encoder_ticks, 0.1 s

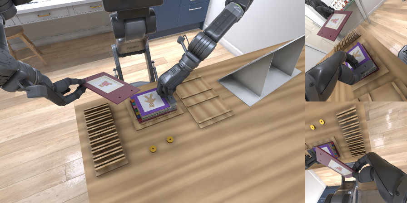R joints 88 48 -92 63 -60 99 -114, 462 -274 189, -62 71 -34, 22 -26 -94, 0, tips 14 39 124, 23 53 125, 6 53 126, -10 43 56, -22 42 51. L joints 77 30 -95 87 99 -45 -36, 469 22 58, 1 0 -100, -10 100 0, 20, tips 15 -27 125, 23 -62 125, 6 -62 125, -10 -40 58, -20 -38 54. Torso joints 324. Base. Camera 870 -165 556, -59 18 -79, 30 96 0
3049,2596,1000,2770,1362,3178,747,0,14,39,124,23,53,125,6,53,126,-10,43,56,-22,42,51,2923,2391,972,3039,3173,1533,1635,20,15,-27,125,23,-62,125,6,-62,125,-10,-40,58,-20,-38,54,324,0,0,2048

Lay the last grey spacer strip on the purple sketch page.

3049,2596,1000,2770,1363,3178,746,1,15,63,113,20,40,119,5,42,120,-11,44,55,-21,41,52,2920,2391,972,3039,3172,1535,1633,5,16,-37,122,23,-57,124,6,-57,123,-10,-41,58,-20,-39,54,324,0,0,2048
